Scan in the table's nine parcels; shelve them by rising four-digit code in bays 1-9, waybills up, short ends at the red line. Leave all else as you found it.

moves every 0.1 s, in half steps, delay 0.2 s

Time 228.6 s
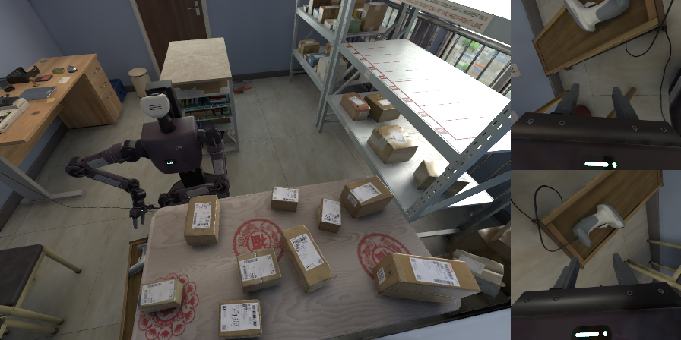C549 R306821411487582444483443420054e255714445 L351821402490582444517557581054e443768456

L502496501
R502492501e501490498 L502490501e498492501
R502482501e501480498 L500482500e498482501
R499472502e501470498 L499474502e498474499
R499464502e500464500 L501466502e498466499
R502456501e500456500 L502456501e500460500
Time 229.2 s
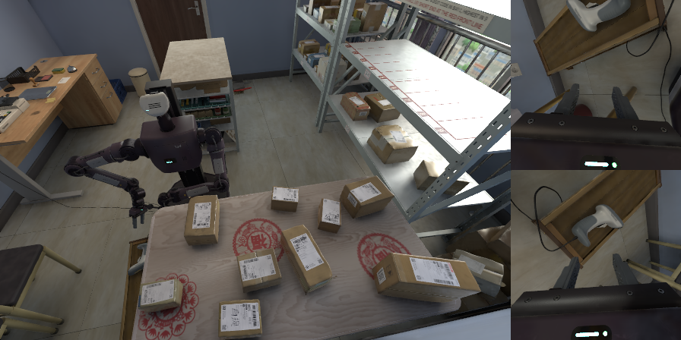C549 R306818411487582444483443420054e255712445 L351818401490582444517557581054e443766457

R501450502e498450499 L500448500e500458500
R499448502e498450501 L500448500e498460499
R499454502e499454502 L499454502e498460499
R501456502e500456500 L499456502e498460499
R502460501e500460500 L501460502e498460499
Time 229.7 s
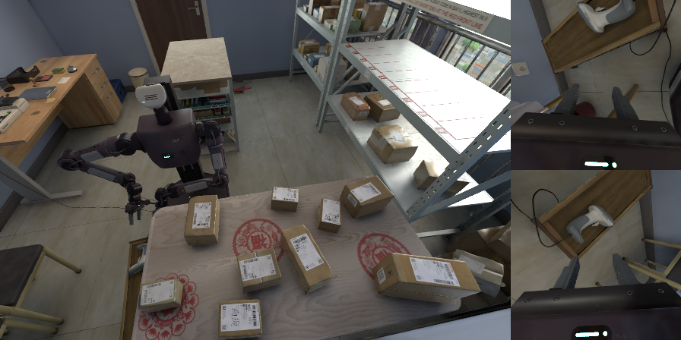C549 R306805411487582444483443420054e254700445 L351805401490582444517557581054e443755456

R502460501e500460500 L502460501e498460501
R501458502e500458500 L502458501e498460501
R501458502e500458500 L499458502e498460499
R501458502e500458500 L499458502e498460499
R502460501e500460500 L502460501e498460499
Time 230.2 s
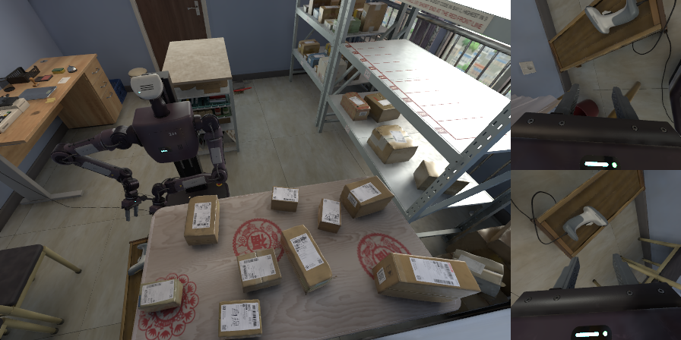C549 R306794411487582444483443420054e254689445 L351794402490582444516557581054e443744456

R502458501e500458500 L502458501e498460499
R501458502e500458500 L501460502e498460501
R501458502e500456500 L499458502e498460501
R501458502e500458500 L499458502e498460499
R501456502e500456500 L502456501e498460499
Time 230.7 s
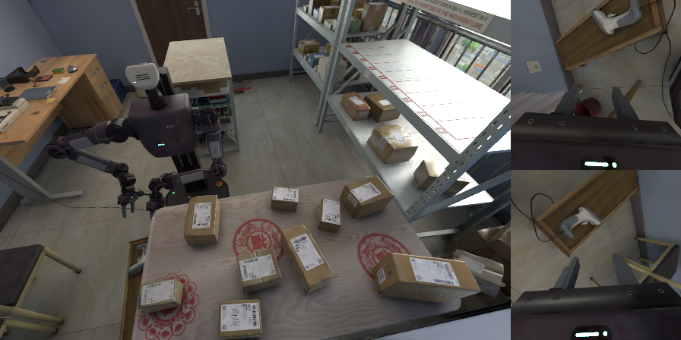C549 R306784411487582444483443420054e254677445 L351784401490582444517557581054e443733456

R501458502e500456500 L502458501e498460499
R501460502e500458500 L501460502e498460499
R499460502e500458500 L499458502e498460499
R501460502e500458500 L499458502e498460501
R501458502e500458500 L502458501e498460501
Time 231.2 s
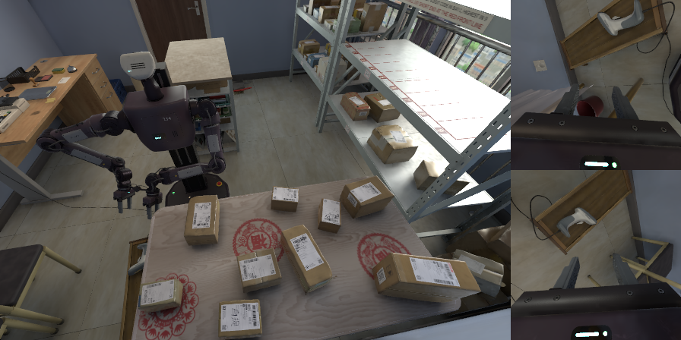C549 R306771411487582444483443420054e255666445 L351771402490582444516557581054e443721456

R501458502e500458500 L502460501e498460501
R501460502e500458500 L501462502e498460499
R501466502e500464500 L501466502e498460499
R501474502e502472501 L502474501e498466501
R501484502e500480500 L501482502e498480501
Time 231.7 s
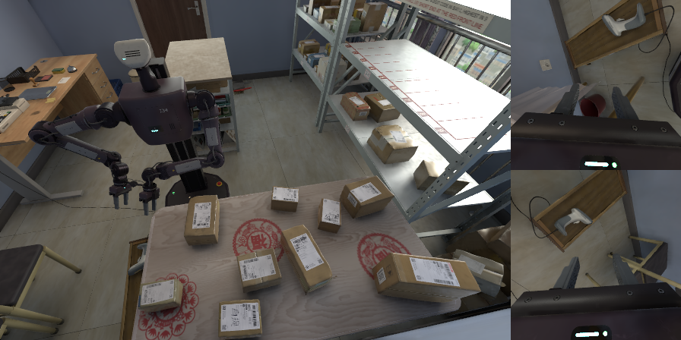C549 R306761411487582444483443420054e255655445 L351760402490582444516557581054e443710456

R500492500
hold
L500498500
hold
hold
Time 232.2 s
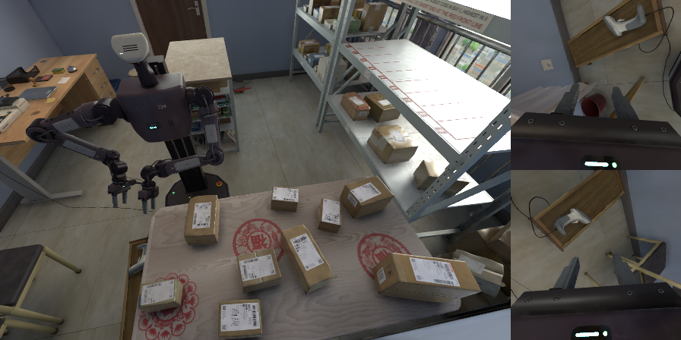C549 R306758411487582444483443420054e255651445 L351758402490582444517557581054e443705457

R501496502
R501492502e500492500 L501492502e498494499
R501484502e500484500 L501484502e498486499
R501476502e500474500 L502476501e498476499
R501468502e500466500 L502468501e498468501
R501460502e500458500 L501458502e498462501
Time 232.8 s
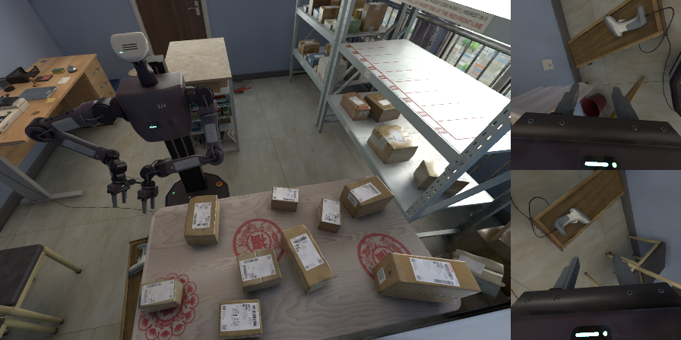C549 R306756411487582444483443420054e255650445 L351756402490582444516557581054e443704456

R501452502e500452500 L501452502e498460499
R501444502e498446501 L501446502e501460498
R501450502e498450501 L501450502e498460499
R501458502e500458500 L499458502e498460501
R501460502e500460500 L499460502e498460501
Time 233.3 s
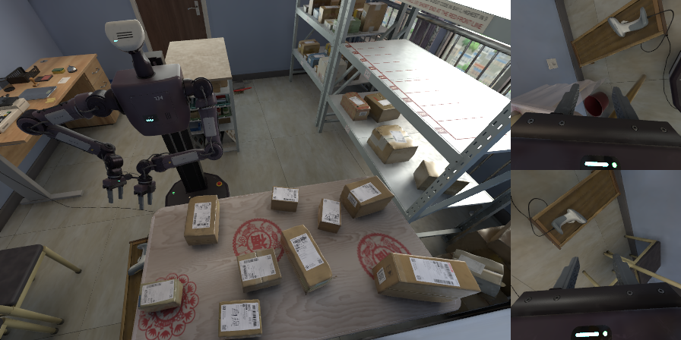C549 R306745411487582444483443420054e255638445 L351744401490582444516557581054e444693456

R501458502e500458500 L501458502e498460499
R503460503e500458500 L501460502e498460499
R503458503e500458500 L502458501e498460499
R501460502e500458500 L502458501e498460501
R502458501e500456500 L501458502e498460501
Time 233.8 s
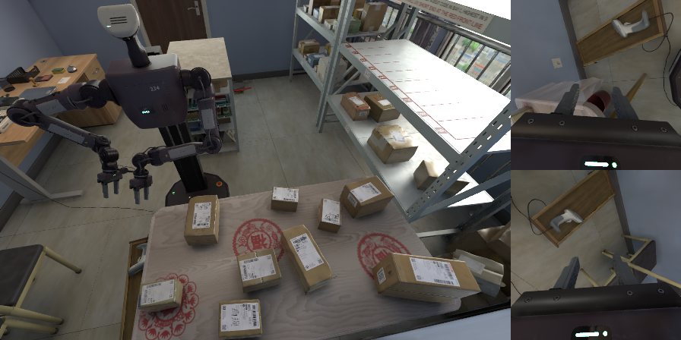C549 R306733411487582444483443420054e254627445 L351733402490582444516557581054e443682456

R501456502e500454500 L501456502e498460499
R501458502e500456500 L499458502e498460499
R501458502e500458500 L501458502e498460499
R501460504e500460500 L501460502e498460501
R501458504e500458500 L501460502e498460501
